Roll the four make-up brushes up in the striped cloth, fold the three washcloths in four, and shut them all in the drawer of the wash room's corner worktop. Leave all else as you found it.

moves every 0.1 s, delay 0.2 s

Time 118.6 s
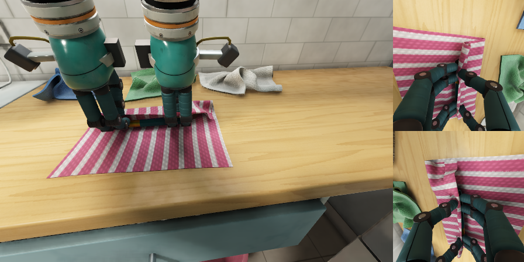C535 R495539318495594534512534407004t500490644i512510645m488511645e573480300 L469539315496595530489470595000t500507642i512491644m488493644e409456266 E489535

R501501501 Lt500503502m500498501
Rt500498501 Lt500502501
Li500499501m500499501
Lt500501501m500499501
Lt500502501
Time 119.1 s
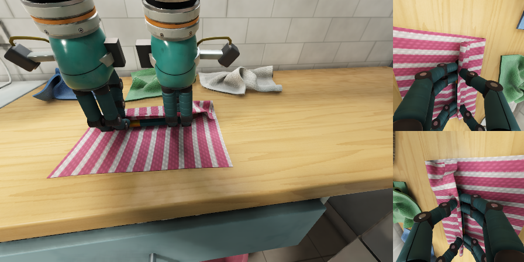C535 R495539318495594534512534407005t500489644i512511646m488511646e573480300 L469539315496595530489470595002t500510644i512490645m488491645e409456266 E489535

Rm500501500 Li500499500
hold
hold
hold
R500501500
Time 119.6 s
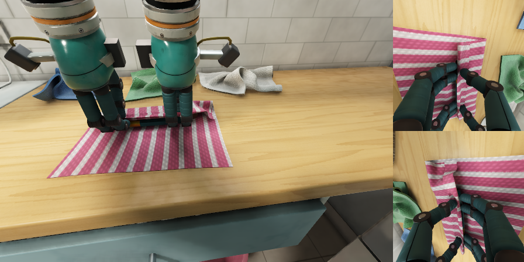C535 R495539318495594534512534407006t500488644i512511646m488512646e573480300 L469539315496595530489470595005t500512645i512489646m488490646e409456266 E489535

R500501498497500499500 L500500498499500500500
R500500497493500499500 L501499496497500499500
R500500496490500499500 L501499495494500499500
R500499495489500499500 L500498496491500499500
R501499495490500499500 L501498496490500499500
R500499496490500499500 L501498496490500499500
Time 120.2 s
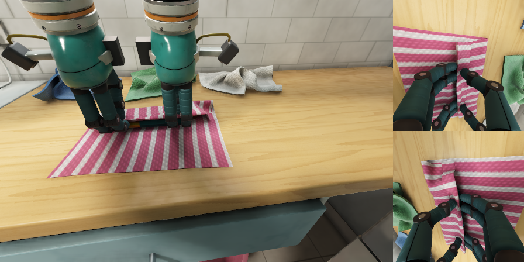C535 R496539317497597525512526404007t500488645i512511646m488512646e573479300 L469539313497597525488474596006t500512645i512489646m488490646e409456266 E489535

R500499496489500499500t500496501i500504501m500503501 L501499496489500499500
R500499496489500499500 L500499496489500499500
R501499496490500499500m500503500 L500499496490500498500
R501500495490500499500 L500499496491500499500
R500500495494500499500t500499500 L501500495494500500500
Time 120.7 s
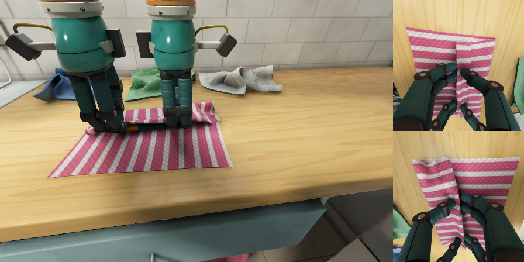C535 R496538314499600506512506401012t500485646i512514647m488513647e571480300 L470538310499600506488494599006t500512645i512489646m488490646e411457267 E489535

R500501495 L501502495
R501501494 L500502494
R501501494 L500502494
R501500495 L500502494
R501500495 L500502495
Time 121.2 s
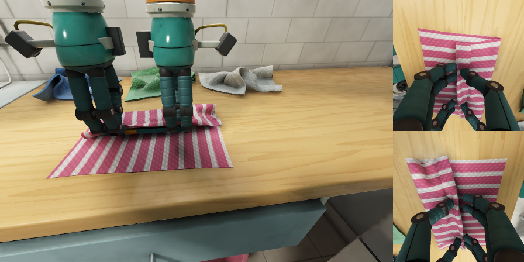C535 R496539311500600497512497401015t500483646i512515647m488515646e570481300 L470538307500600497488503599005t500511644i512489646m488490646e412458267 E489535

R500500495t500501500 L500501495
R500500495 L501501495
L501500497
L500500499
hold
